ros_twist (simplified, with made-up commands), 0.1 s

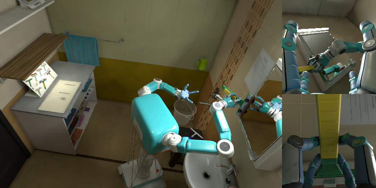R 568 -206 658, 99 12 4, 5 -71 70, 37, tips 0 -25 121, 25 0 122, 0 26 122, -25 0 121. L 337 28 564, -11 -70 70, -99 6 -9, 126, tips 0 73 123, 73 0 123, 0 -73 123, -73 0 123. Base. Camera -511 -802 1541, 32 66 -68, 92 -37 7

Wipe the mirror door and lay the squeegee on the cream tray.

right_twist: {linear: {x: -0.003, y: 0.003, z: 0.002}, angular: {x: 0.00, y: 0.00, z: 0.00}}
right_gripper: {position: 0.023}
right_thumb: {thumb_x: 0.000, thumb_y: 0.000, thumb_z: 0.000}
right_index: {index_x: 0.000, index_y: 0.000, index_z: 0.000}
right_middle: {middle_x: 0.000, middle_y: 0.000, middle_z: 0.000}
right_ring: {ring_x: 0.000, ring_y: 0.000, ring_z: 0.000}
left_twist: {linear: {x: -0.003, y: 0.000, z: 0.001}, angular: {x: 0.00, y: 0.00, z: 0.00}}
left_gripper: {position: 0.126}
left_thumb: {thumb_x: 0.000, thumb_y: 0.000, thumb_z: 0.000}
left_index: {index_x: 0.000, index_y: 0.000, index_z: 0.000}
left_middle: {middle_x: 0.000, middle_y: 0.000, middle_z: 0.000}
left_ring: {ring_x: 0.000, ring_y: 0.000, ring_z: 0.000}
cmd_vel: {linear: {x: 0.000, y: 0.000}, angular: {z: 0.00}}
